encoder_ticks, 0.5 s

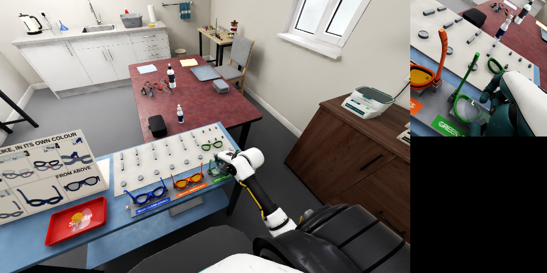R joints -9 19 116 28 -66 6, 405 -257 50, 1 20 -98, 99 10 3, 20, tips 17 22 107, 17 69 108, 6 45 64, -10 43 57, -22 41 52. Torso joints 462. Base. Head -23 47. Camera 64 -36 714, 63 -26 -73, -39 -92 0
1947,2269,3365,2361,1294,2117,20,17,22,107,17,69,108,6,45,64,-10,43,57,-22,41,52,462,0,0,2048,1787,2584

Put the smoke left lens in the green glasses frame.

1972,2274,3321,2410,1309,2052,5,17,25,105,17,64,105,6,45,64,-10,43,57,-21,41,53,462,0,0,2048,1787,2584
